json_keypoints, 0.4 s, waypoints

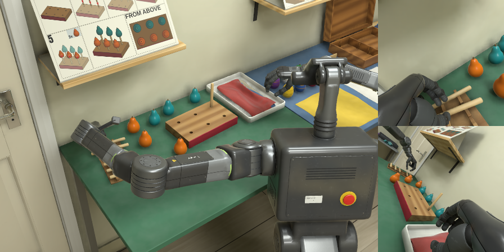R 542 55 127, 6 49 -87, 10 86 50, 26, tips 15 26 125, 21 67 126, 4 68 125, -12 68 122, -27 69 109. L 319 702 65, 24 -23 -94, -92 -37 -15, 18, tips 15 -30 124, 24 -64 126, 6 -63 125, -10 -40 66, -22 -39 60. Base. Camera -870 431 1083, 78 -2 -62, -3 -100 0
{"right": {"points": [534.9, -4.0, 231.4, 539.3, 35.2, 115.7, 544.1, 75.2, 138.8], "thumb": [15.1, 26.0, 124.8], "index": [20.9, 67.4, 125.6], "middle": [4.0, 67.6, 125.5], "ring": [-12.5, 68.2, 121.9], "little": [-27.4, 69.4, 109.0]}, "left": {"points": [290.2, 729.4, 178.4, 301.9, 694.8, 62.6, 336.8, 708.7, 68.1], "thumb": [15.3, -30.3, 124.3], "index": [23.7, -63.5, 125.7], "middle": [6.0, -63.1, 125.4], "ring": [-9.6, -40.1, 65.7], "little": [-21.5, -38.9, 59.5]}, "base": [0.0, 0.0, 0.000]}

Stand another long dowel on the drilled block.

{"right": {"points": [534.9, -4.2, 231.6, 539.2, 34.4, 115.5, 544.2, 75.6, 139.3], "index": [20.9, 68.1, 125.5], "middle": [4.3, 67.1, 125.3], "ring": [-12.3, 67.7, 121.7], "little": [-27.5, 69.5, 108.9]}, "left": {"points": [307.6, 719.7, 139.8, 312.2, 683.3, 24.0, 348.3, 694.2, 28.2], "thumb": [15.3, -30.2, 124.3], "index": [23.7, -63.5, 126.0], "middle": [6.1, -63.2, 125.7], "ring": [-10.2, -40.0, 65.8], "little": [-20.9, -38.9, 59.7]}}
